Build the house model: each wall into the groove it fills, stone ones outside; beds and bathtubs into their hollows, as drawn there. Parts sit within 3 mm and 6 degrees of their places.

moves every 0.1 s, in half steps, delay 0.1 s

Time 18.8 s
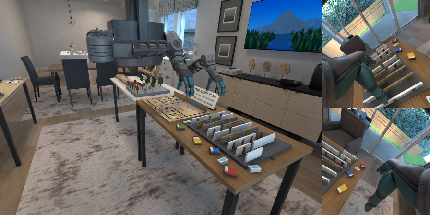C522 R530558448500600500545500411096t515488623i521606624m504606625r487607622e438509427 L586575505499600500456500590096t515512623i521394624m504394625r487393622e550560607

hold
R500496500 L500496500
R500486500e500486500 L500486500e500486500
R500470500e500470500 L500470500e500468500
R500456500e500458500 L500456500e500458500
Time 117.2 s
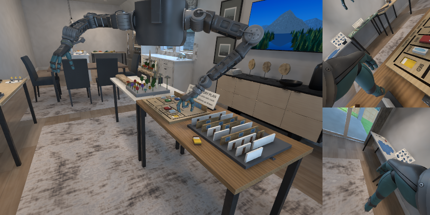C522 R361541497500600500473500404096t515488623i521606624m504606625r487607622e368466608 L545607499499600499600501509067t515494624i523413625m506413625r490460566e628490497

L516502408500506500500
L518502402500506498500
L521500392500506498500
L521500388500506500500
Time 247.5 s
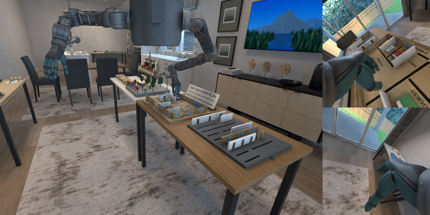C522 R376541458500600500500500400096t515488623i521606624m504606625r487607622e352466566 L536607599499600499463500593034t515477624i524429625m506429625r490460566e599521590

L569500414
L569500412498498500500
L569500412
L567500412
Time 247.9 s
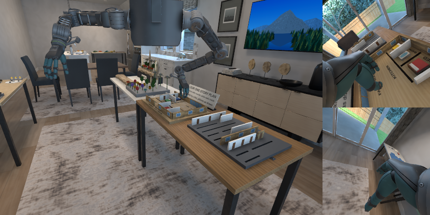C522 R375541458500600500500500400096t515488623i521606624m504606625r487607622e352466566 L552607578499600499461501592034t515477624i524429625m506429625r490460566e616513576

L569500412498500498500
L569500412498498498500
L567500414
L567500412498498500500
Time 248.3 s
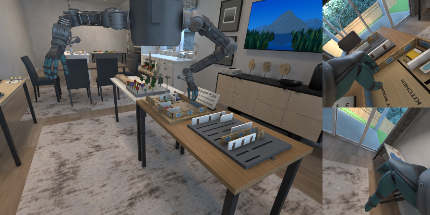C522 R375541458500600500500500400096t515488623i521606624m504606625r487607622e352466566 L565607562500600498460502592034t515477624i524429625m506429625r490460566e624506568

L567500414
L567500414498500498500
L569500412
L569500412498498498500
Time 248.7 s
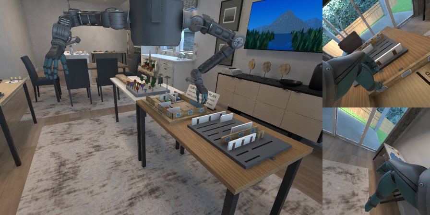C522 R376541458500600500500500400096t515488623i521606624m504606625r487607622e352466566 L580607544501600497460503591034t515477624i524429625m506429625r490460566e631496558

L569500414
L567500414
L567498412
L569498412500498498500
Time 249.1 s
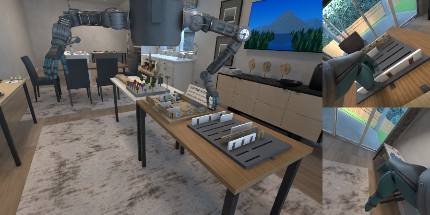C522 R376541458500600500500500400096t515488623i521606624m504606625r487607622e352466566 L597607523501600497458504591034t515477624i524429625m506429625r490460566e635484549

L569500414
L569500414498498498500
L569500414
L569500414
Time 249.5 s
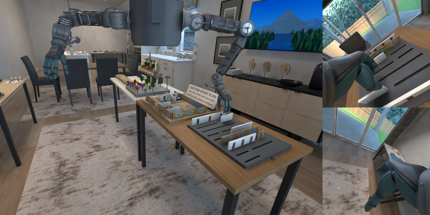C522 R376541458500600500500500400096t515488623i521606624m504606625r487607622e352466566 L612607504503600496457505590034t515477624i524429625m506429625r490460566e636479545

L569500412
L569500412500498498500
L564510420
L554524431
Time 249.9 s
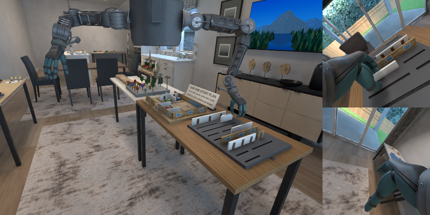C522 R376541458500600500500500400096t515488623i521606624m504606625r487607622e352466566 L627608486503600496456505590034t515477624i524429625m506429625r490460566e636480544

L538530453
L518528478
L504520496
hold
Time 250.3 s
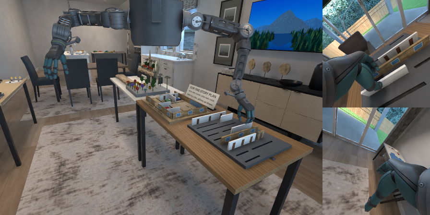C522 R376541458500600500500500400096t515488623i521606624m504606625r487607622e352466566 L632613480503600496456505590034t515477624i524429625m506429625r490460566e635486544

hold
hold
hold
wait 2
L502520502498500500500t500496500i500505500m500505500
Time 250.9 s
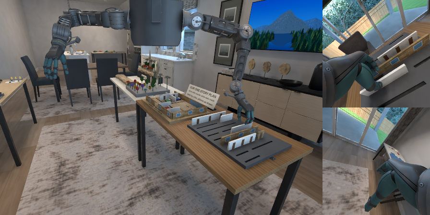C522 R376541458500600500500500400096t515488623i521606624m504606625r487607622e352466566 L631614480503600496456505590034t515477624i524429625m506429625r490460566e634487544

L502540502498498500500e490538501
L500544502t500496500i500505500m500505500e490538495
L500532498t500496500i500505500m500505500e490534499
L502518500i500505500m500505500e494518501
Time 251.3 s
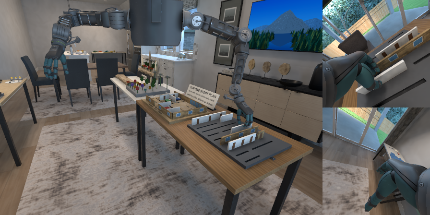C522 R375541458500600500500500400096t515488623i521606624m504606625r487607622e352466566 L632621480503600495456506589025t515473624i524434625m506434625r490460566e632494544

Lt500497500i500505500m500505500
Lt500496500i500505500m500505500
Li500505500m500505500
Lt500496500i500505500m500505500
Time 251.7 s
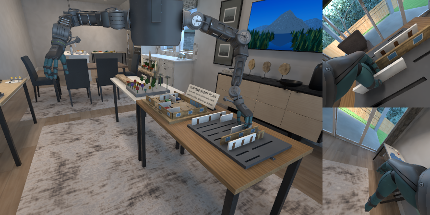C522 R376541458500600500500500400096t515488623i521606624m504606625r487607622e352466566 L632622480503600495456506589014t515469624i524440625m506440625r490460566e632495544

Lt500496500i500505500m500505500
L500500500t500496500i500505500m500505500
Lt500496500i499506500m500505500
Lt500497499i499502499m500501499
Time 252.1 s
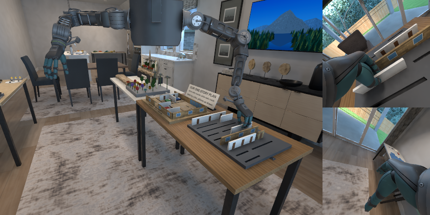C522 R376541458500600500500500400096t515488623i521606624m504606625r487607622e352466566 L632622480503600495456506589006t515466625i524445626m506445626r490460566e632495544

Lt501490497i498504498m500503498r500499498
Lt502483494i498506497m500506496r500500497
Lt502483494i498507497m499507496
Lt502483494i498509496m499509496r500500497
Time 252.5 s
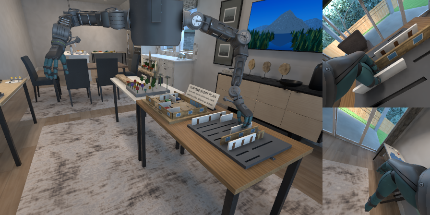C522 R376541458500600500500500400096t515488623i521606624m504606625r487607622e352466566 L632622480503600495456506589004t515464624i523446626m507446625r490460564e632495544

Lr500500497
L500496500
L500482500r500500497
L500462500
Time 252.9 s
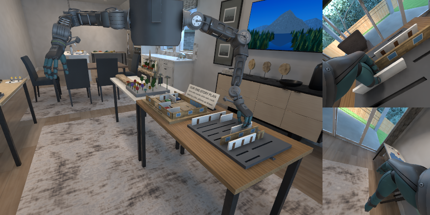C522 R375541458500600500500500400096t515488623i521606624m504606625r487607622e352466566 L632622480503600495456506589003t515464624i523446625m506446625r490460561e632495544

L494434501
L484412501i499508497r500499497
L460412505500502500500
L433428512
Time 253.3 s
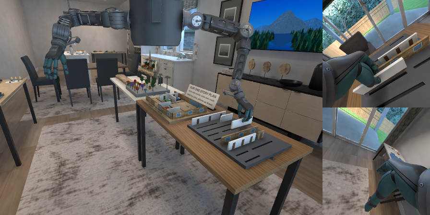C522 R376541458500600500500500400096t515488623i521606624m504606625r487607622e352466566 L630609480504600495455506589003t515464624i523446625m506446625r490459558e635483543

L407458518500506500500r500499499
L395484519500510500500
L391498519500514502500
L389500519500518502500
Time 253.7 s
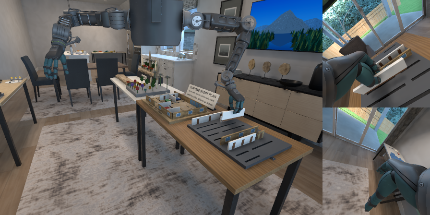C522 R376541458500600500500500400096t515488623i521606624m504606625r487607622e352466566 L613599483504600495459506591003t515464624i524446625m506446625r490458556e636476543

L391500519500522500500
L389500519500526500500
L391500519500528500500
L391498519500528500500
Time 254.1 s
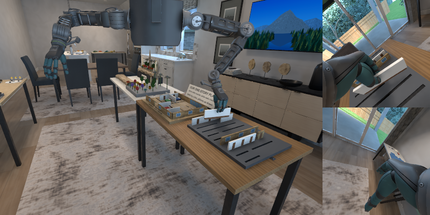C522 R375541458500600500500500400096t515488623i521606624m504606625r487607622e352466566 L586599488502600494476506597003t515464624i524446625m506446625r490458556e634488544

L391500519500526500500
L392500523500526502500
L394500527500528502500
L394500533500528500500
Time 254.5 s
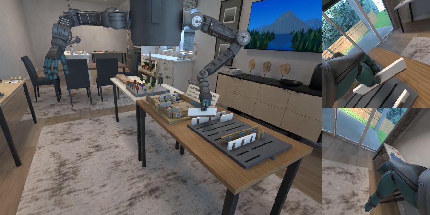C522 R375541458500600500500500400096t515488623i521606624m504606625r487607622e352466566 L566599491501600494493506600003t515464624i524446625m506446625r490458556e631497546

L397500541500528500500e474558504
L400500549500526502500e472554504
L406500554500526502500e471550509
L411500564500528500500
